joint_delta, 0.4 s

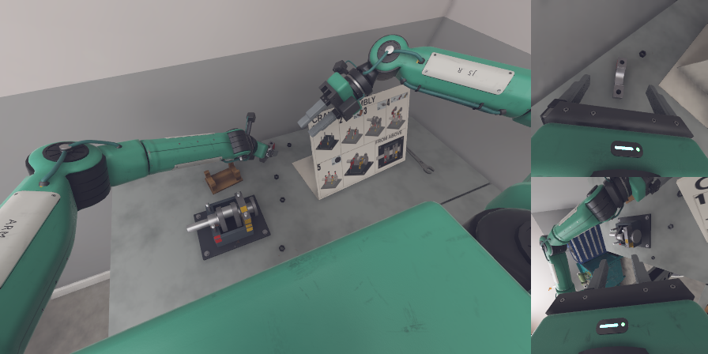R joints 84 82 -83 118 -49 63 27, 467 -285 320, 2 75 -66, 0 -66 -75, 44. L joints 78 -4 -112 67 -129 29 49, 664 -235 74, 44 -55 -71, -78 -63 0, 106. Torso joints 781. Base. Head -22 54. Camera 124 -31 683, 54 -22 -81, -37 -93 0

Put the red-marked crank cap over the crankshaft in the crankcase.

R500500500500500500500500 L483496502485475496512500 E500500
